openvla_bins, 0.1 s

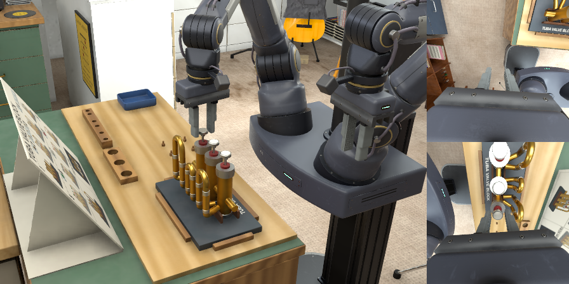R -24 -29 1161, -1 88 48, -84 26 -48, 31. L 256 12 935, 0 87 48, -44 -44 79, 29. Base. Camera 1583, 1 -88 -48

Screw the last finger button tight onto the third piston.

128 128 128 128 92 108 71 128 128 128 128 128 128 67 128 128 128
